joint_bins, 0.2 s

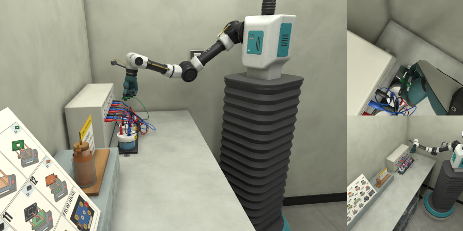R joints 39 26 69 22 -100 116, 568 -441 147, 49 47 -74, -36 -66 -66, 0, tips 21 35 106, 19 55 108, 6 45 63, -11 43 55, -23 42 51. Torso joints 452. Base. Camera 1144 777 512, -56 -76 -33, -80 60 0

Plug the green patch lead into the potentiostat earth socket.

126 129 129 129 135 122 0 128 128 128 128 128 128 128 128 128 128 128 128 128 128 128 128 128 128 128
